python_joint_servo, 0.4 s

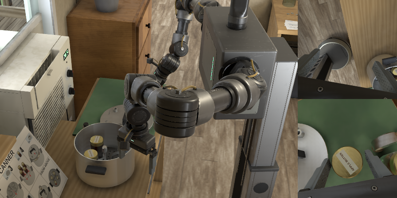R joints 46 80 -122 115 24 -44 -81, 317 -526 101, 52 -20 -83, -34 -94 0, 71. L joints 117 49 -118 133 -73 8 -139, 400 316 370, 0 0 -100, 77 -64 0, 110. Torso joints 902. Base. Camera 441 1367 1334, -6 -82 -56, -100 6 2
right.servo_j([0.804, 1.396, -2.136, 2.004, 0.413, -0.773, -1.416])
right.gripper.move(0.071)
left.servo_j([2.043, 0.855, -2.057, 2.326, -1.276, 0.145, -2.419])
left.gripper.move(0.110)
torso.move(0.902)
base.move(0.000, 0.000, 0.000)

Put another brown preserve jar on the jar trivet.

right.servo_j([0.805, 1.399, -2.135, 2.003, 0.410, -0.763, -1.411])
right.gripper.move(0.033)
